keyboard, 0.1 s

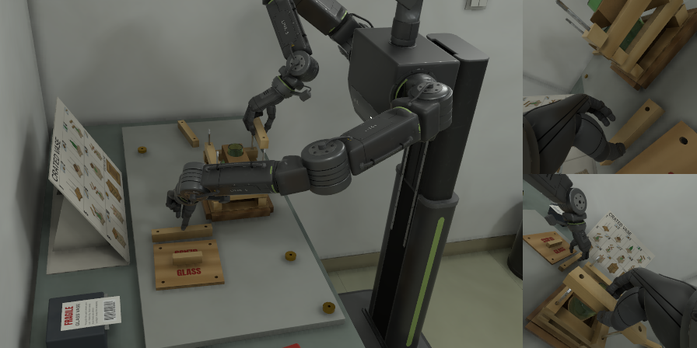R 29 714 1363, -7 100 -2, -97 -7 -21, 17, tips 13 24 105, 20 54 105, 6 54 105, -8 36 47, -18 35 42. L -153 876 1172, -19 98 -5, 24 0 -97, 36, tips 13 -15 104, 20 -63 105, 5 -63 105, -8 -34 55, -18 -33 50. Base. Camera 1788, 3 53 85, 100 -5 0

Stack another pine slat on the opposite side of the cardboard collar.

R> f5 x15
